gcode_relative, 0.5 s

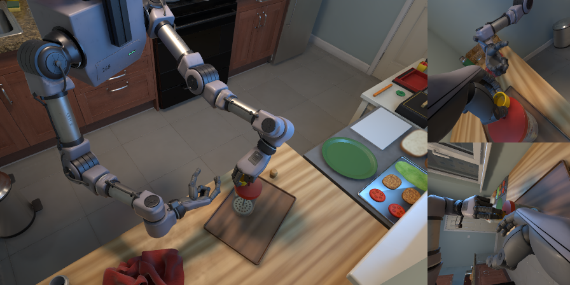R 503 -96 222, -25 93 26, 84 34 -43, 55, tips 15 12 124, 24 82 125, 5 82 126, -11 40 66, -27 38 59. L 603 -20 198, -2 -2 -100, 34 94 -3, 29, tips 15 -26 124, 22 -69 125, 5 -69 125, -12 -43 56, -28 -40 51. Base. Camera 756 -592 998, -30 61 -74, 86 50 7

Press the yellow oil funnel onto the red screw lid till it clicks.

T1 G91 G1 X0.0 Y0.0 Z0.0 A0.0 B0.0 C0.0 S54.8
T2 G91 G1 X-3.1 Y1.2 Z-13.7 A0.0 B0.0 C0.0 S13.8
